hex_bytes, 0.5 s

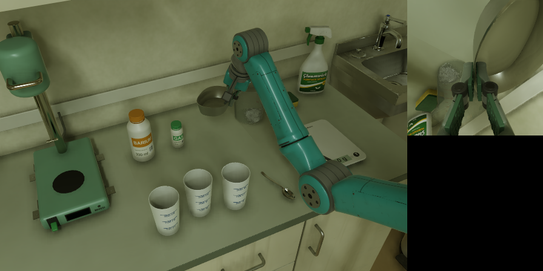R 62 639 919, -19 93 30, -91 -28 31, 2. Camera 1661, -2 65 76, 100 3 0

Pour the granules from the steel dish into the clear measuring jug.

A165869436877513CAFFF
